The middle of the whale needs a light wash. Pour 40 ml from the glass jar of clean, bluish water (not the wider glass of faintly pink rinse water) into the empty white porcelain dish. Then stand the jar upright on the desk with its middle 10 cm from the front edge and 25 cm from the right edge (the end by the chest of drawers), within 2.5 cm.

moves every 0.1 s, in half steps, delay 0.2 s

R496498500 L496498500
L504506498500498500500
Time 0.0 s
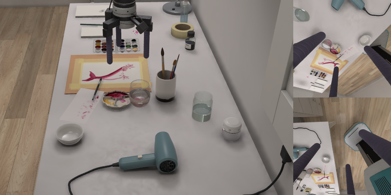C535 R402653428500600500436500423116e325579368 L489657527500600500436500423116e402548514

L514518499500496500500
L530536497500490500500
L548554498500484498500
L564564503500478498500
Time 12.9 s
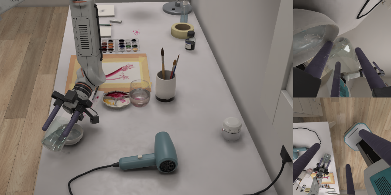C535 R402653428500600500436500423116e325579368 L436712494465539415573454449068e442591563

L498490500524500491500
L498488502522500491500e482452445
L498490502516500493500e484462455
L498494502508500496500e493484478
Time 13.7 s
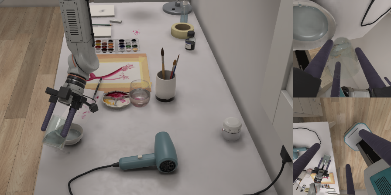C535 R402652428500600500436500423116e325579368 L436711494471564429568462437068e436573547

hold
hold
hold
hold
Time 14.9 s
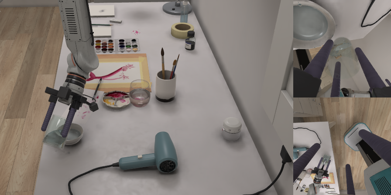C535 R403653428500600500436500423116e325579368 L437710494472568432567463436068e435571544

L513494483533500485500
L513496483533500485500
L515498481533500485500
L515500481533500485500
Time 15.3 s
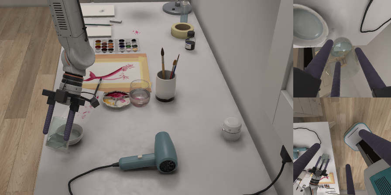C535 R402653428500600500436500423116e325579368 L440709490479584450564473428068e426561526

L515502481533500485500
L515504481533500487500e447504396
L515504481533500487500e448512402
L517508479531500485500e447522396
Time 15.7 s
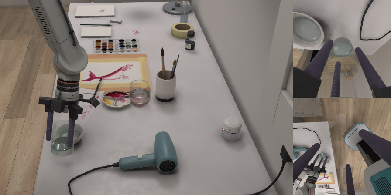C535 R403653428500600500436500423116e325579368 L444710486489596473562485423068e415557502

L515514479527500487500e452532400
L513524481516500493500e487534437
L511530486506500496500e517530471
L506526494e523522489
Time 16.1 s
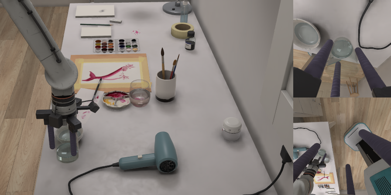C535 R402652428500600500436500423116e325579368 L447713481498600497561498421068e403561480

L502516500e518514497
L498506500500500500500e510508498
Le504504496
hold
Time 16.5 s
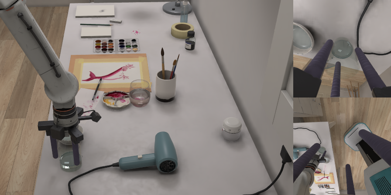C535 R403653428500600500436500423116e325579368 L449719479500600500561500421068e407566476

hold
hold
hold
hold
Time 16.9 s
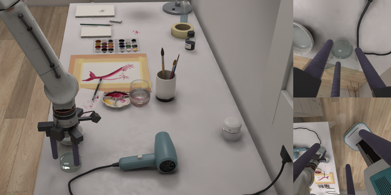C535 R402653428500600500436500423116e325579368 L449719478500600500561500421068e407566476

hold
L498498504
hold
hold
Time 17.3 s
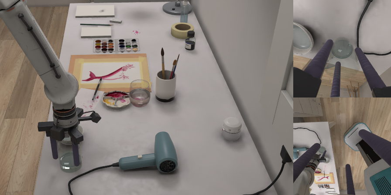C535 R402653428500600500436500423116e325579368 L449719478500600500561500421068e407566476

hold
L498500500500500500538
hold
hold
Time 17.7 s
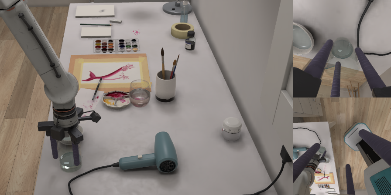C535 R402652428500600500436500423116e325579368 L449719479500600500561500421068e407566477

hold
L498498502
hold
L498494502
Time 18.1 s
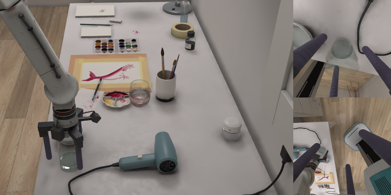C535 R402653428500600500436500423116e325579368 L449719479500600500561500421106e408566477

L498480500
L500462500
L500438500
L498418502e437460517
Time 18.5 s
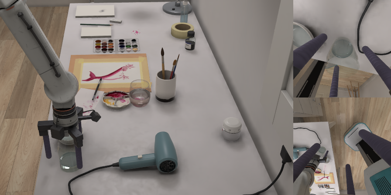C535 R402653428500600500436500423116e325579368 L449718479500600500561500421106e406565477

L496410502e440454535
L498412502e446460536
L500432500e457474522
L500454500e470488509
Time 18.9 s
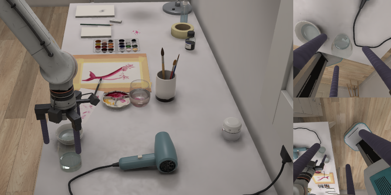C535 R402653428500600500436500423116e325579368 L449701479500600500561500421106e393556482

L500478500e486498499
Le500502496
hold
hold
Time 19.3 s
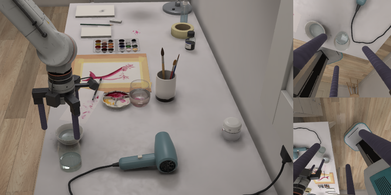C535 R402653428500600500436500423116e325579368 L449690479500600500561500421106e385552485

hold
hold
hold
hold
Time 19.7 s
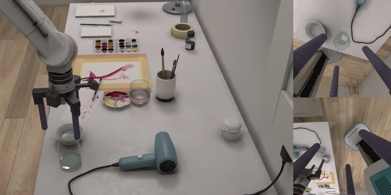C535 R402652428500600500436500423116e325579368 L449690479500600500561500421106e385552485

hold
hold
hold
hold
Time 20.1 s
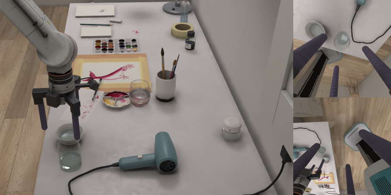C535 R402652428500600500436500423116e325579368 L449690479500600500561500421106e385552485

hold
hold
hold
hold
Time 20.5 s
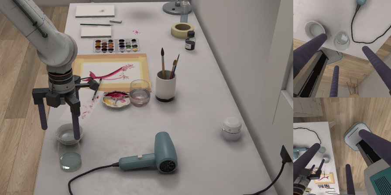C535 R402652428500600500436500423116e325579368 L449690479500600500561500421106e385552485

hold
hold
hold
hold
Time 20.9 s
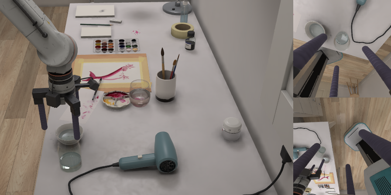C535 R402652428500600500436500423116e325579368 L449690479500600500561500421106e385552485

done
